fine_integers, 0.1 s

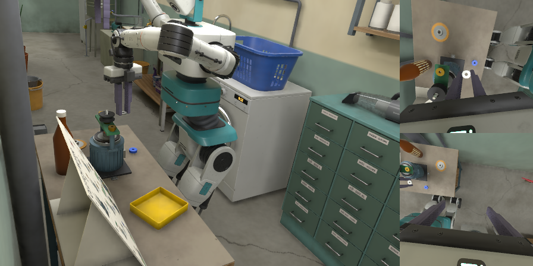R 340 -278 1206, 0 0 -100, 0 -100 0, 128. L 358 90 956, 0 1 -100, -95 -31 0, 25. Base. Camera 699 1192 1432, -47 -77 -43, -87 48 11
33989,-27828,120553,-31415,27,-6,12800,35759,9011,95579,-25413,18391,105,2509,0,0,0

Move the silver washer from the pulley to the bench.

34001,-27811,120573,-31411,27,-6,12800,35273,6441,91479,-24463,19734,8,148,-3,2,0
